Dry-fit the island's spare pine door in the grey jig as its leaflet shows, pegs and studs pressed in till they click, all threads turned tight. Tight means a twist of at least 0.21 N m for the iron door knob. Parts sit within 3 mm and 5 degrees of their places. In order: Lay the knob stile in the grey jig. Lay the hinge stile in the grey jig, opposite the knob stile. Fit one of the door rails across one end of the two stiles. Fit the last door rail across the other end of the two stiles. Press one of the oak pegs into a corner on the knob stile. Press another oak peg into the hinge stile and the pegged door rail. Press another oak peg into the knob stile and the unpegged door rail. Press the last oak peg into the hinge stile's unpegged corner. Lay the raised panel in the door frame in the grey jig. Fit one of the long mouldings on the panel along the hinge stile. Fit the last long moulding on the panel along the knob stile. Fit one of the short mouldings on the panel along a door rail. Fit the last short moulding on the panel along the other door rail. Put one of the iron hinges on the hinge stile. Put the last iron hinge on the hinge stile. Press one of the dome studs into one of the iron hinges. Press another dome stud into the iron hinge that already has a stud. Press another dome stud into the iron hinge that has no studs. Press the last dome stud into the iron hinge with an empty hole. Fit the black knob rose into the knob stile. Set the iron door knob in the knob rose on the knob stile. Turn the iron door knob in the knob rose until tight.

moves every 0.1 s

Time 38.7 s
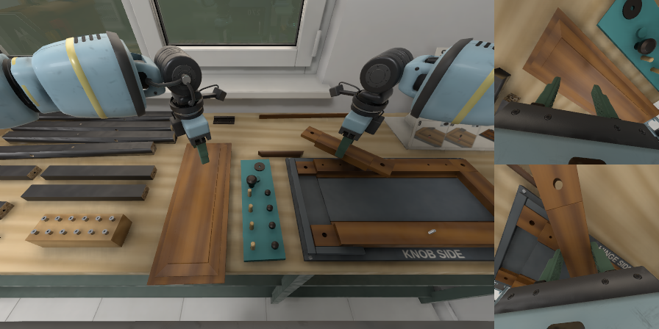C549 R569595346501600502565498576052e613532282 L469593341501600500546499411059e407530295 E500549

hold
R497500487500507500500
R492500472500515500500
R487501459500522500500
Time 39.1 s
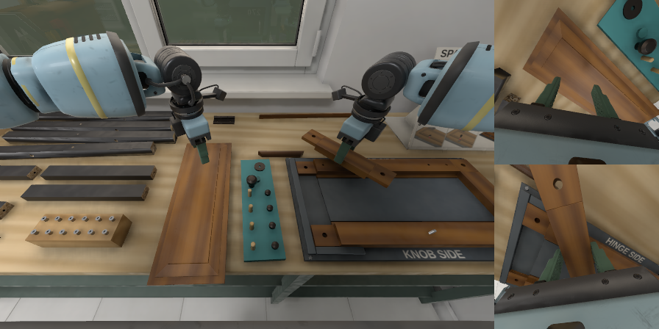C549 R566595339501600502576498565052e615531280 L469593341501600500546499411059e407530295 E500549

R481502452499527501500e515496486
R473502452499532501500e508495492
R466501457499533501500e497494501
R462503469499530500500e489495509
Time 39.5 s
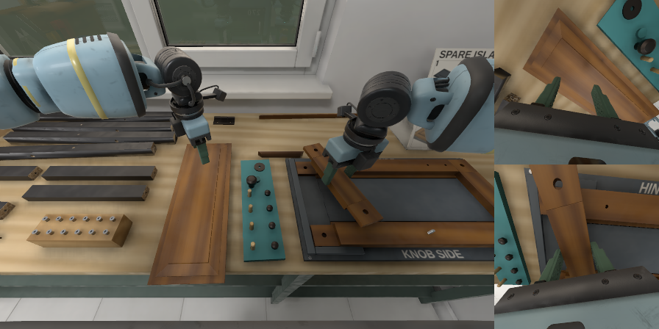C549 R554597320500600501597500525052e619530277 L469593341501600500546499411059e407530295 E500549

R463505481500525500500e483496514
R472507490500518501500
R482510494500511501500
R492508497500505501500
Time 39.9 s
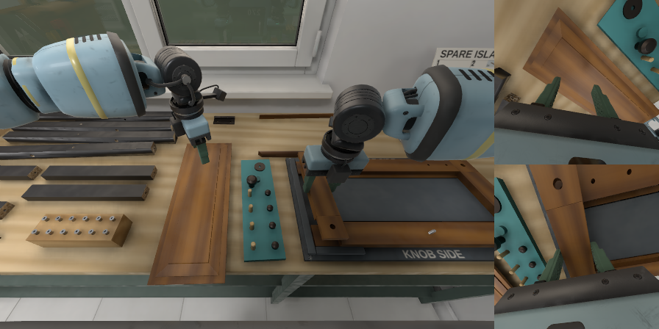C549 R543600315499600501600501502052e612529282 L469593341501600500546499411059e407530295 E500549

R497503499500502500500
hold
hold
hold
R500501500
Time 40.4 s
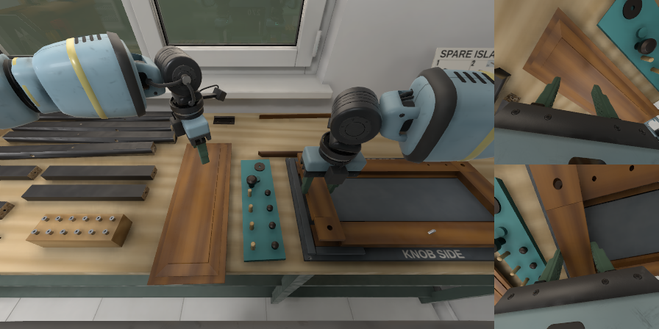C549 R543600315499600501600501501052e612530282 L469593341501600500546499411059e407530295 E500549

R500503499
R499505499500501500500
R499505499
R500505500
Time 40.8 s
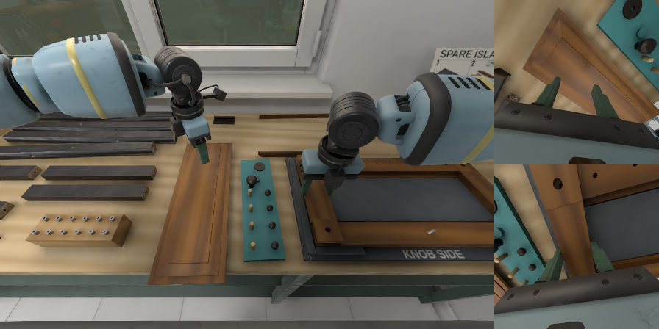C549 R543602315500600501600500500052e612531283 L469593341501600500546499411059e407530295 E500549

R500505500
R500504500
R500503500
R500503500
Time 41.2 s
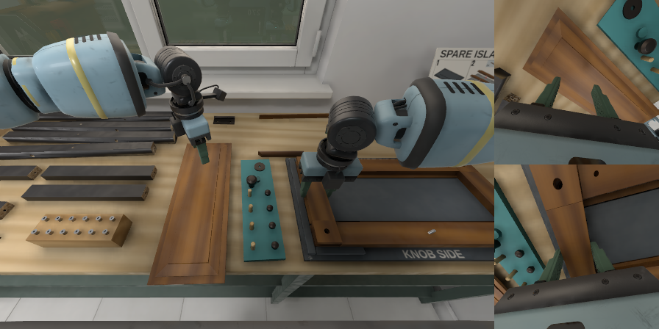C549 R543604315499600501600501500052e612532283 L469593341501600500546499411059e407530295 E500549

R501502500
R502501500
hold
R501501500
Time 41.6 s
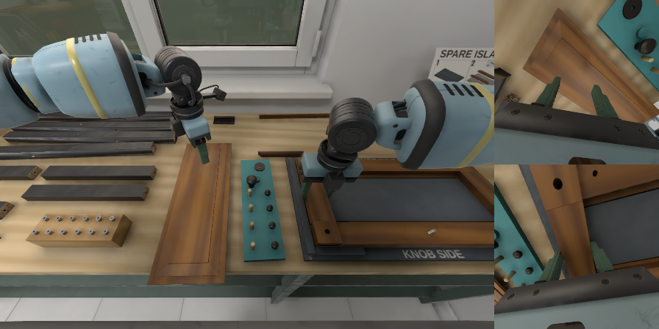C549 R543605315499600501600501500052e612532283 L469593341501600500546499411059e407530295 E500549

R499501500
R498501500
R498501500
R499503500
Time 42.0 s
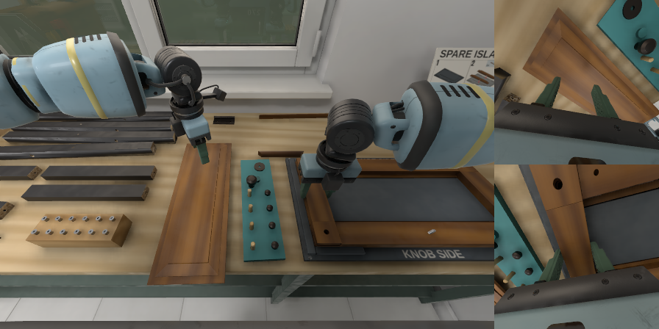C549 R543605315500600501600500500052e611532283 L469593341501600500546499411059e407530295 E500549

R499504500
R500504500
hold
R500501500
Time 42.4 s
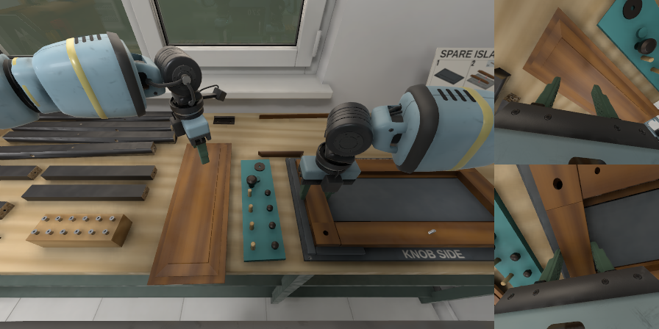C549 R543607315500600501600500500052e612533283 L469593341501600500546499411059e407530295 E500549

hold
hold
R500500500500500500513
hold
hold
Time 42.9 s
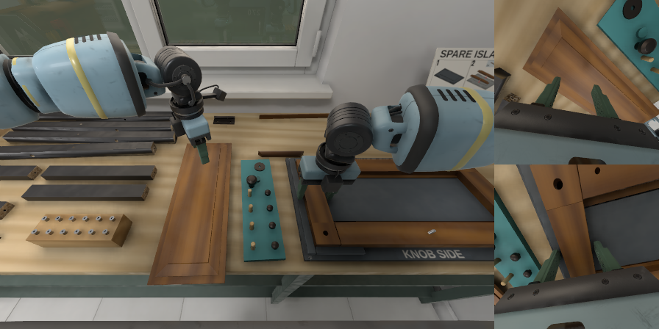C549 R543607315499600501600501500065e612533283 L469593341501600500546499411059e407530295 E500549

hold
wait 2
R495488499500497500500
R487477497500493500462
R469476494500484500500e480486511
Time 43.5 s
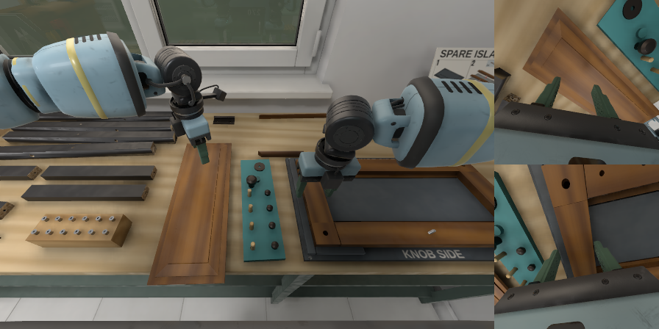C549 R541604315499600501600501503065e610531284 L469593341501600500546499411059e407530295 E500549

R453484490499474500500e466488519
R442491488499469500500e455492523
R439495487500467500500
R446499488500470500500
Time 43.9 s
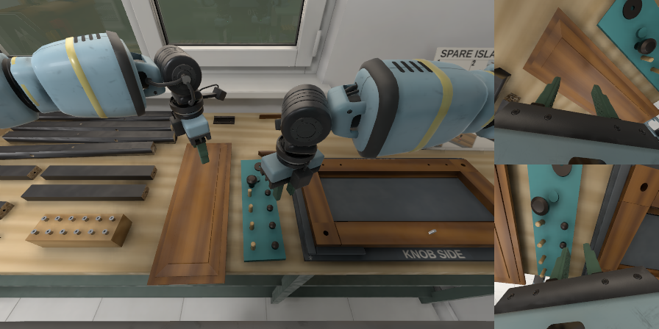C549 R518597310499600500589501546027e592528293 L469593341501600500546499411059e407530295 E500549

R455501491500475500500
R467505493500482500500
R478508495500488501500
R489506498500494501500
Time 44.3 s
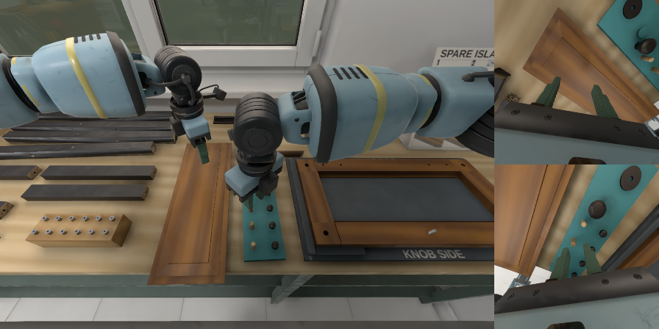C549 R503598307500600500573500568027e579530297 L469593341501600500546499411059e407530295 E500549

hold
hold
hold
R500500500
Re499496500
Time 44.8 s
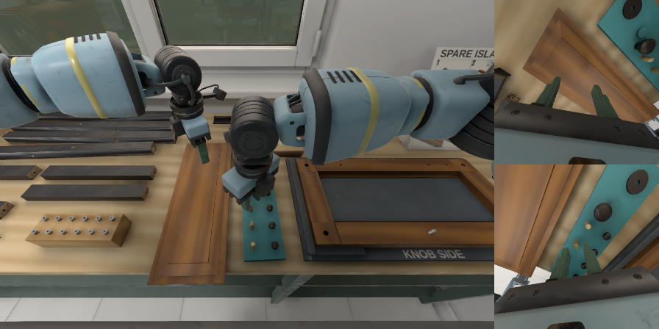C549 R502599307499600500571501571027e578530298 L469593341501600500546499411059e407530295 E500549

hold
hold
R500507500
R499514500
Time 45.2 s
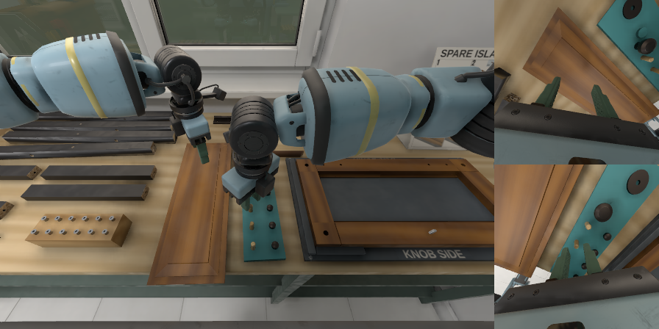C549 R502600307499600500571501571027e578530298 L469593341501600500546499411059e407530295 E500549

R499516500
R500512501
R500507500
hold
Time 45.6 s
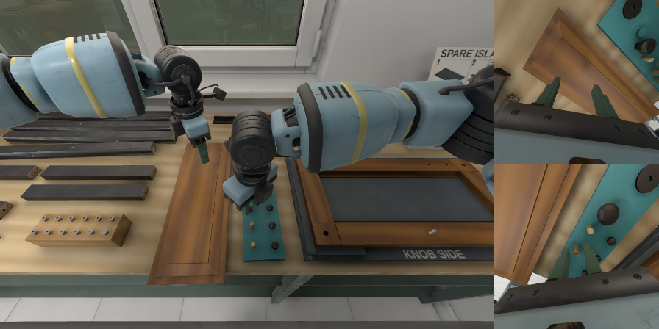C549 R501605307499600500571501571027e577533298 L469593341501600500546499411059e407530295 E500549

hold
R500500500500500500474
hold
hold
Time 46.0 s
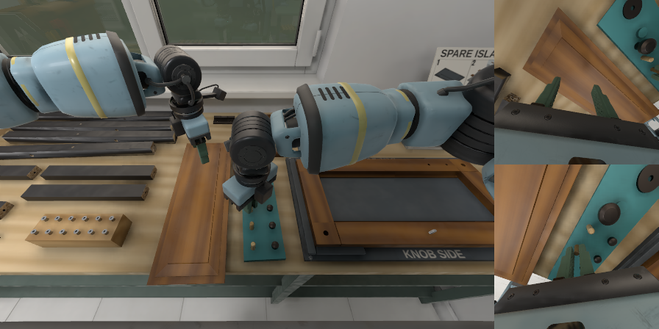C549 R501606306499600500571501571010e577533298 L469593341501600500546499411059e407530295 E500549

hold
hold
hold
E492500
E471500
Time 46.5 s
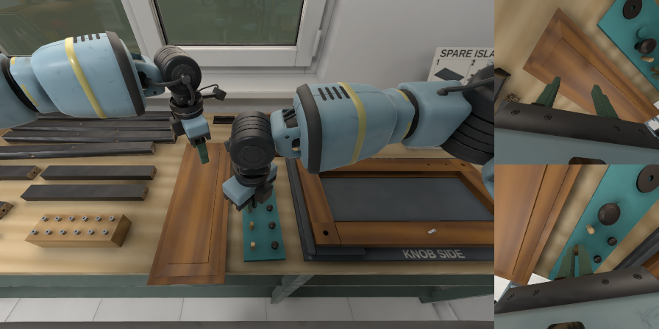C549 R501606306499600500570501571009e577533299 L469593341501600500547499412059e407530294 E500549

E446500
E432500
E442500
hold
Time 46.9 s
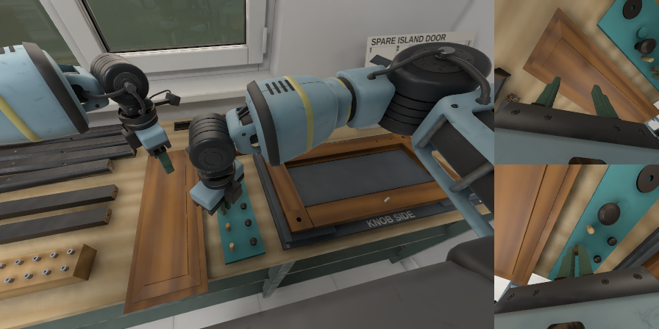C549 R483606305499600500552501586009e559533315 L444593330501600500566499425059e394530271 E486549

hold
hold
hold
hold
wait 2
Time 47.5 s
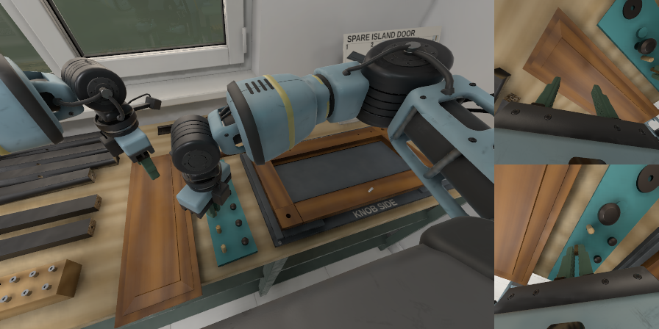C549 R479606304499600500547501588009e554533318 L439593327501600500570499429059e392530265 E483549

R501489500
R503477500500498500500
R514470499500492500500
R529470498500485500500e530482499
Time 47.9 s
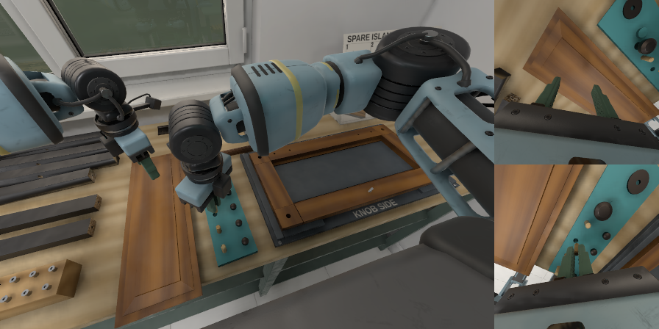C549 R482598304499600500542501591009e558529318 L439593327501600500570499429059e393530265 E483549

R546477496500478500500e545486498
R557486496500472499500e556493496
R561496495500470499500e559503493
R557499495500471499500e557503489
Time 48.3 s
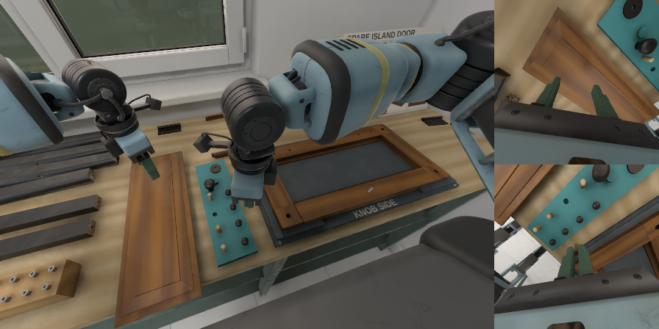C549 R504591302499600500506500600009e580526316 L439593327501600500570499429059e392530265 E483549

R550504496499474499500e549505487
R541507497499479499500
R529510498500485499500
R518513498500491499500
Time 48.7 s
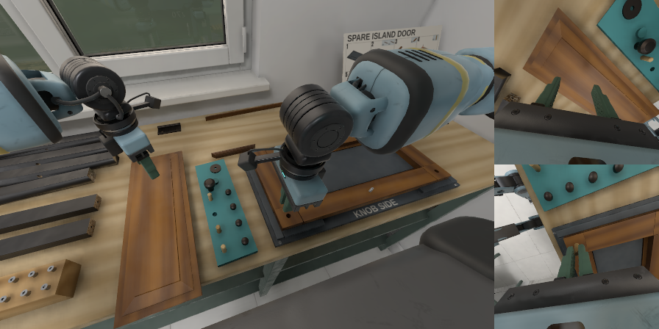C549 R521593300499600500474500597009e598529310 L439592327501600500570499429059e392530265 E483549

R508509499500495500500
hold
hold
R500500500
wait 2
R500502501
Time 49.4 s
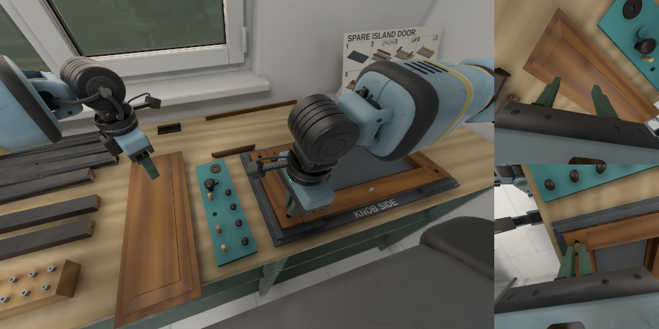C549 R524595300499600500470500595009e600530310 L439592327501600500570499429059e392530265 E483549

R500505501
R500505500
R500504500
R500505500
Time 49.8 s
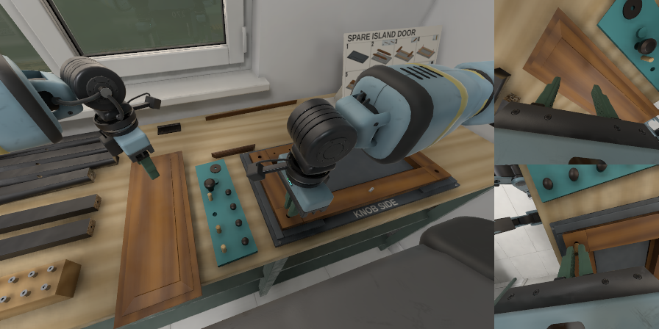C549 R524597300499600500470500595009e600531310 L439592327501600500570499429059e392530265 E483549

R500507500
R500505500
hold
hold
hold
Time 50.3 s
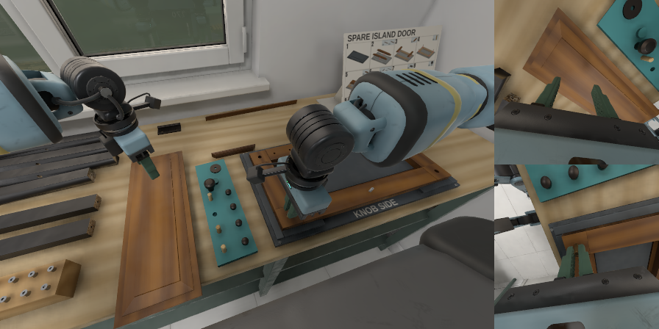C549 R524599300499600500470500595009e600532310 L439592327501600500570499429059e392530265 E483549

R500505500
R500510500
R500511500
R500511500
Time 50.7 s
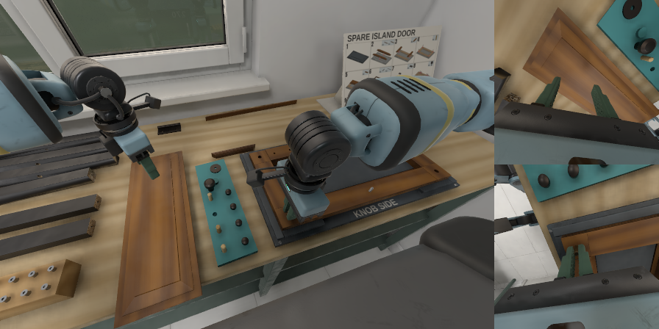C549 R524601300499600500470500595009e600534310 L439592327501600500570499429059e392530265 E483549

R500513500
R501513500
hold
R501508500
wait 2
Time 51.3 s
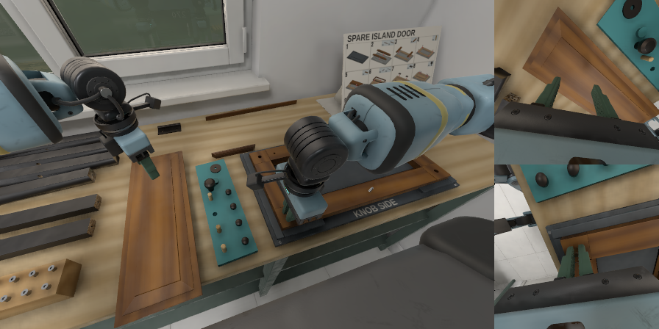C549 R524604300499600500470499595009e600535311 L439592327501600500570499429059e392530265 E483549

hold
R501504500
R501501500
hold
R501500500500500499513
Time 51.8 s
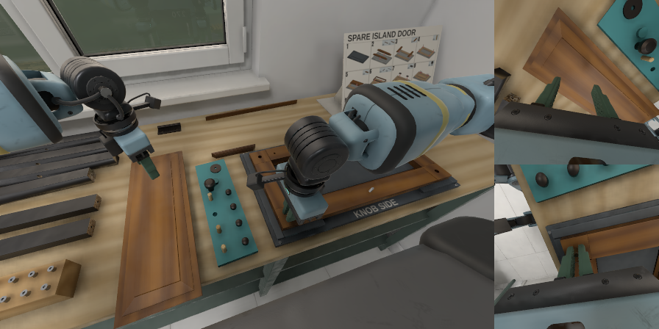C549 R524603300499600500470500595009e600535311 L439592327501600500570499429059e392530265 E483549

hold
hold
hold
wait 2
R499488500e500489500
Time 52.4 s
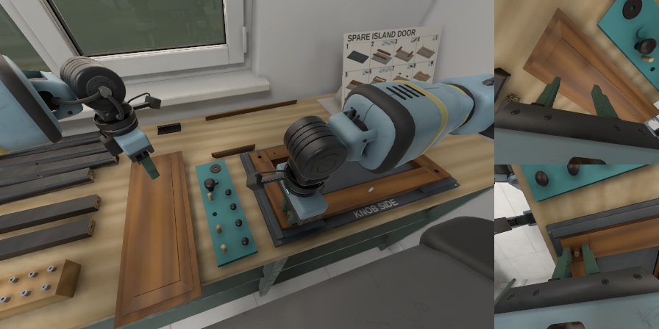C549 R524603300500600500470500595022e600535311 L439592327501600500570499429059e392530265 E483549

R496477500500498500504
R484477497500491501500
R470485494500484500500
R456492493500476500500
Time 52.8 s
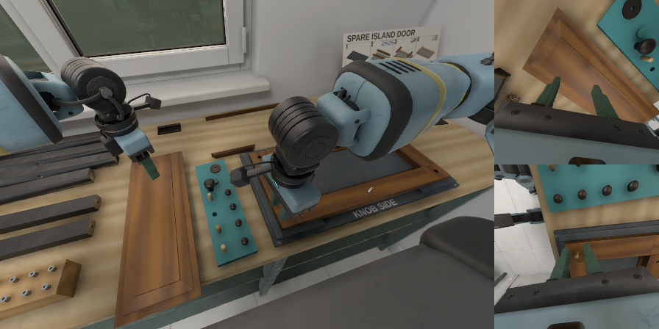C549 R515595299499600500454499589026e593530313 L439592327501600500570499429059e392530265 E483549

R448497492500472500500e444497515
R447501491499471500500e442498510
R451503491500473501500e448501507
R459505492500477501500e457505503
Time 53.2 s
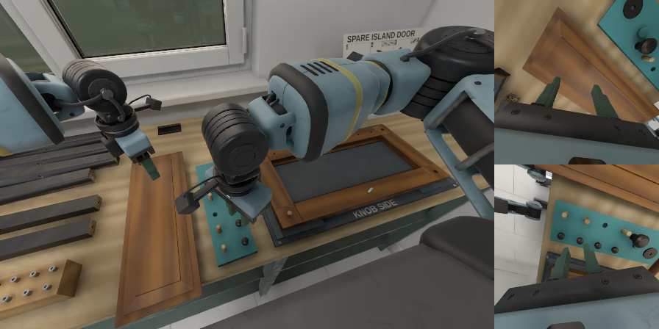C549 R495596295499600500425500566026e569530318 L439593327501600500570499429059e393530265 E483549

R465505494500481501500e465505501
R475508496500486501500e475507500
R483509497500490501500e484507500
R492506499e490503499
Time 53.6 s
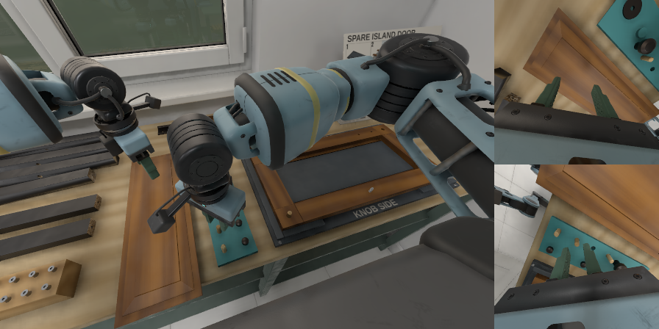C549 R484598293499600499412499548026e557532318 L439592327501600500570499429059e392530265 E483549

R498503500500499500500
hold
R500500500
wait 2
R500508499
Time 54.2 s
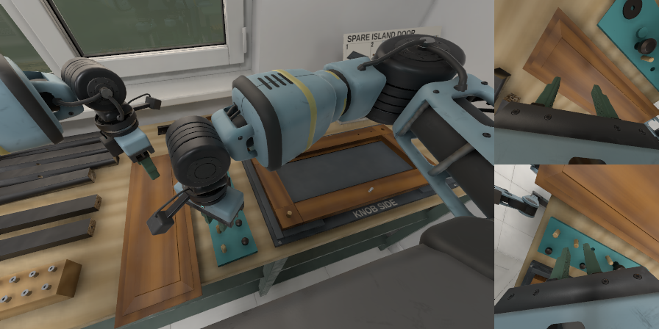C549 R483599293498600500412499547026e556532318 L439593327501600500570499429059e392530265 E483549

R500515498500499500500
R501517499
R501513500
R500507500
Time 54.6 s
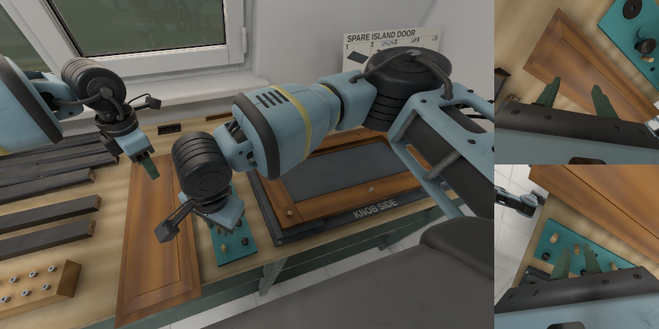C549 R483605293499600499411499546026e556536318 L439593327501600500570499429059e392530265 E483549

hold
hold
R500500500500500500474
hold
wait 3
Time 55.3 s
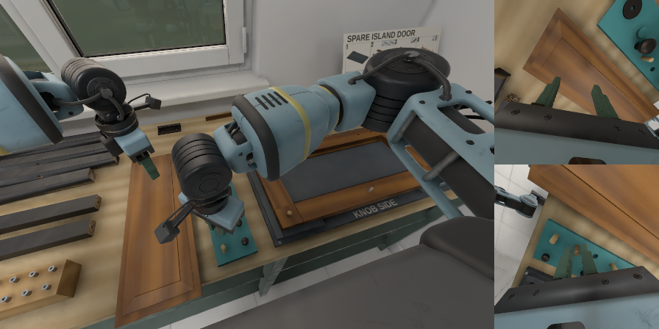C549 R483606293499600499411499546011e556536318 L439593327501600500570499429059e392530265 E483549

hold
hold
hold
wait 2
R500488501
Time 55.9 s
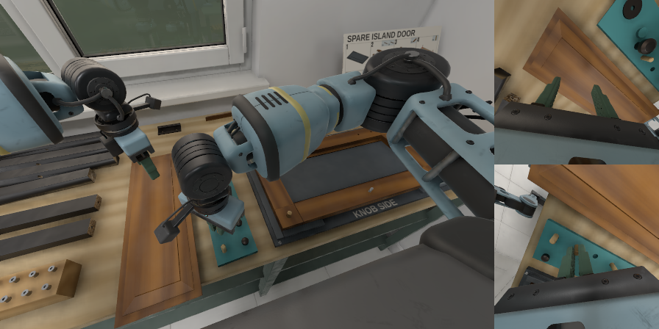C549 R483605293499600499411499546009e556536318 L439593327501600500570499429059e392530265 E483549

R502477503
R507471515
R514472529
R521478544e531489500
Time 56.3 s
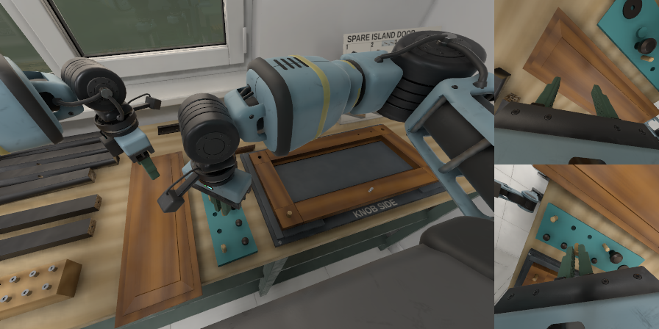C549 R487593302498600499411499546009e562531318 L439593327501600500570499429059e392530265 E483549

R525486554e534493498
R527494559e531500499
R528498559e527504498
R527501556e520503498
